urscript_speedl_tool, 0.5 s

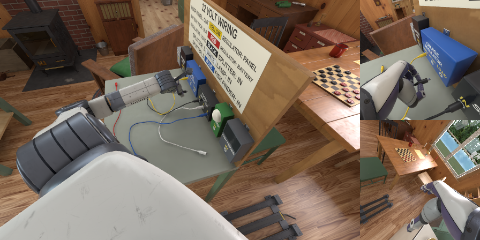R 615 57 -140, 0 100 0, 69 0 72, 96, tips 15 -12 123, 21 106 124, 4 106 125, -13 107 122, -28 104 102. L 11 536 597, 42 90 10, 24 0 -97, 1, tips 18 -35 106, 19 -56 108, 6 -45 62, -10 -43 56, -22 -42 50. Base. Head 44 52. Camera 616, 0 79 62, 100 0 0

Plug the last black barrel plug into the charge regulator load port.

speedl(in_tool([0.000, 0.000, 0.000, 0.00, 0.00, 0.00]), a=5) # right
rq_move(0) # right
set_thumb([0.000, 0.000, 0.000]) # right
set_index([0.000, 0.000, 0.000]) # right
set_middle([0.000, 0.000, 0.000]) # right
set_ring([0.000, 0.000, 0.000]) # right
set_little([0.000, 0.000, 0.000]) # right
speedl(in_tool([0.002, 0.000, 0.004, 0.01, -0.01, 0.02]), a=5) # left
rq_move(254) # left
set_thumb([-0.002, 0.016, 0.010]) # left
set_index([-0.003, -0.014, 0.010]) # left
set_middle([0.000, 0.000, 0.000]) # left
set_ring([0.000, 0.000, 0.000]) # left
set_little([0.000, 0.000, 0.000]) # left
set_base([0.000, 0.000, 0.000])
set_head([0.00, 0.00])
